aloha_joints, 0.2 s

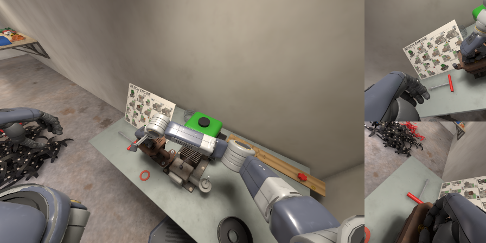R joints -13 59 -65 74 42 -67 18, 433 220 186, 0 0 -100, 51 86 0, 0, tips 18 36 105, 19 57 107, 6 43 69, -9 40 61, -21 39 55. L joints 97 69 -32 110 91 -114 -6, 296 435 412, 0 -1 -100, -99 17 0, 35, tips 15 -22 124, 21 -72 126, 4 -72 125, -13 -73 121, -28 -74 110. Torso joints 600. Base. Head 5 47. Camera 112 9 721, 68 5 -73, 8 -100 0
[1.687, 1.210, -0.554, 1.917, 1.591, -1.984, -0.112, 0.37, 0.015, -0.022, 0.124, 0.021, -0.072, 0.126, 0.004, -0.072, 0.125, -0.013, -0.073, 0.121, -0.028, -0.074, 0.110, -0.218, 1.035, -1.141, 1.300, 0.734, -1.165, 0.317, 0.00, 0.018, 0.036, 0.105, 0.019, 0.057, 0.107, 0.006, 0.043, 0.069, -0.009, 0.040, 0.061, -0.021, 0.039, 0.055, 0.600, 0.000, 0.000, 0.000, 0.080, 0.821]

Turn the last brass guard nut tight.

[1.687, 1.211, -0.554, 1.916, 1.590, -1.984, -0.112, 0.37, 0.015, -0.021, 0.125, 0.021, -0.072, 0.126, 0.004, -0.072, 0.125, -0.013, -0.073, 0.121, -0.029, -0.074, 0.109, -0.315, 1.012, -1.134, 1.331, 0.431, -1.351, 0.827, 0.00, 0.018, 0.041, 0.103, 0.020, 0.050, 0.104, 0.006, 0.043, 0.067, -0.010, 0.040, 0.059, -0.021, 0.039, 0.053, 0.600, 0.000, 0.000, 0.000, 0.080, 0.821]
